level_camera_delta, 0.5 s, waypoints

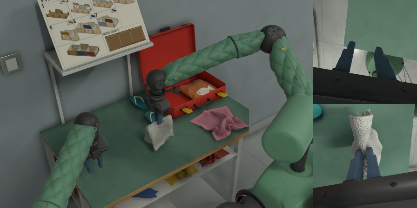R -26 1021 1306, 0 100 0, 59 0 -80, 8. L -270 1037 1050, 1 100 0, 83 0 56, 36. Camera 1978, -2 58 81, 100 3 0

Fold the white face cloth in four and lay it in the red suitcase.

R555461575499499499497 L500500500501499499500
